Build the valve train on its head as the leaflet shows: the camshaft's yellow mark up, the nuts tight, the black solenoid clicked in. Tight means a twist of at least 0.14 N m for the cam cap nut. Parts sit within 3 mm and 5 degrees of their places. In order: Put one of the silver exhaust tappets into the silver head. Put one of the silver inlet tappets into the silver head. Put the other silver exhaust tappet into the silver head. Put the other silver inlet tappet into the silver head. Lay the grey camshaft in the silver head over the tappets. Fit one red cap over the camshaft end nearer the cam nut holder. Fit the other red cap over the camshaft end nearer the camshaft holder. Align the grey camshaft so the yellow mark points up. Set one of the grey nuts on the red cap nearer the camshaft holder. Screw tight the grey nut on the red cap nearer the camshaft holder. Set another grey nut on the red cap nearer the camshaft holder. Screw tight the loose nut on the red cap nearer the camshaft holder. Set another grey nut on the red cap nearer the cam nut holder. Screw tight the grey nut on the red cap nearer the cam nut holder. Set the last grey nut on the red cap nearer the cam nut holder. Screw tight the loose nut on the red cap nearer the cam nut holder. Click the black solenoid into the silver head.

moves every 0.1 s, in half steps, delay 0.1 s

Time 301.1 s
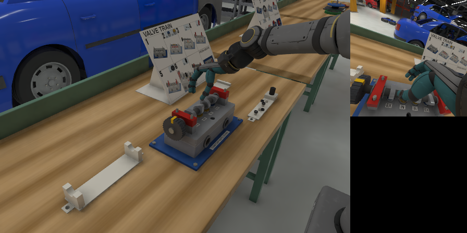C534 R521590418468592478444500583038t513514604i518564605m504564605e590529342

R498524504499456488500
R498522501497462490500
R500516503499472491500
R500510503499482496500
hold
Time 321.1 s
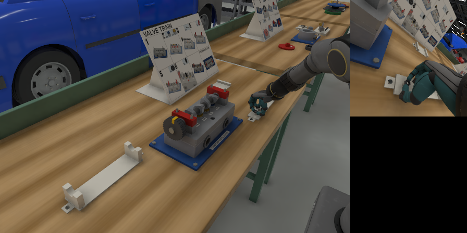C534 R583631456499600500460500591006t514524590i515549591m505537563e590540368

R500490500t500499501i500500501m500500501
R499478498t500501500i500499500m500500501
R489456495500498500500t500503499i500496498m500500498
R478434486500494500500t500505498e492478461
R458412476500490500500t501505498i501495498
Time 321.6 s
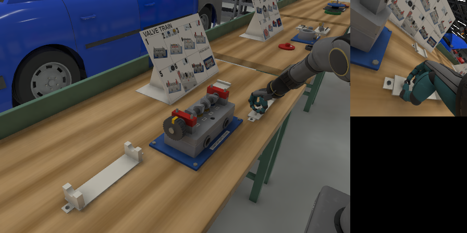C534 R582628455499600500459500591004t515526590i515549591m505537561e590539367

R440400464500486500500m500500497
R425392458499482498500
R419390452499480498500t500505498i501495498m500500497
R410396446499478498500
R403406444500478500500m500500498
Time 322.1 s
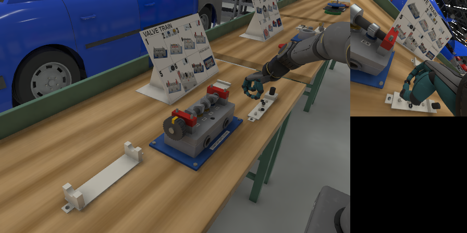C534 R570608448500600500450500587003t515527590i516548591m505537556e590533354

R398426440500480500500
R398444440500482500500t501505499m500500498
R411464448499484498500
R424480456497486500500
R437492464498490501500
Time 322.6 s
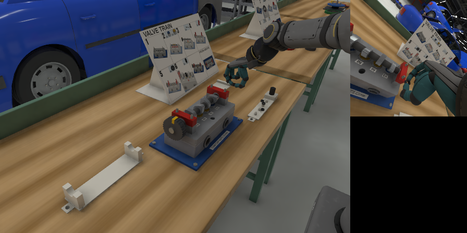C534 R551593437500600500439500579003t514527590i516548591m505537554e592529345

R440496467500490500500e485502486
R429498460500488500500e481504484
R412500450500486500500
R394500438498484501500
R382500432500482500500
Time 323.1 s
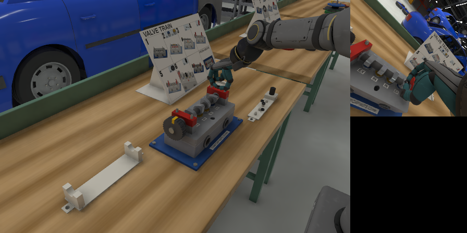C534 R536592428501600500433501574003t515527590i516548591m505537553e589529342

R376498429500480500500
R380502431500480500500
R398512440498482501500
R422526453498484501500
R453532472500488500500
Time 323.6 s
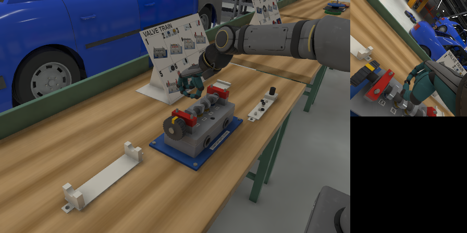C534 R513593414501600500423501564003t515527590i516548591m505537553e581532339

R476532487500492500500
R492522496
hold
R500504500
hold
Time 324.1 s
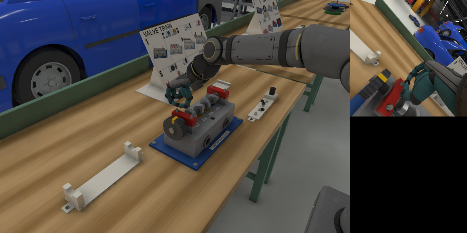C534 R507598411501600499420501560003t515527590i516548591m505537553e578534339

hold
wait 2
R500504503502500503500
R500506503503500505500
R500510503505500507500
R500512503503500508500
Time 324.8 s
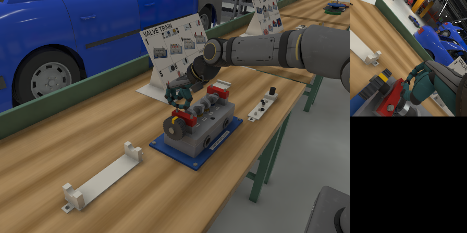C534 R506599411500600500420500560003t515527590i516548591m505537553e579534339

R498510504
R497510507
R498508504
R500508503
R500510500
